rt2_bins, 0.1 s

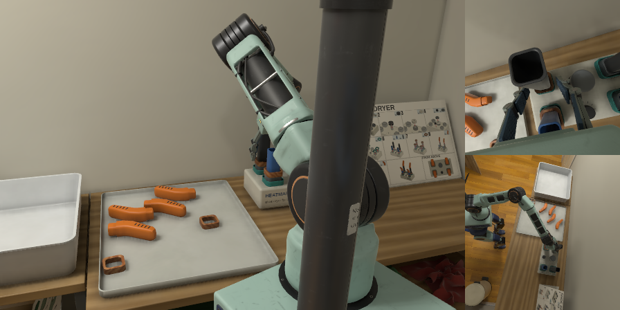R 647 -367 146, 46 -16 -87, -31 -95 0, 69. Base. Camera -318 415 608, 77 -52 -35, -56 -83 1

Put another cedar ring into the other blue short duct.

0 120 133 142 128 129 128 128 128 128 128
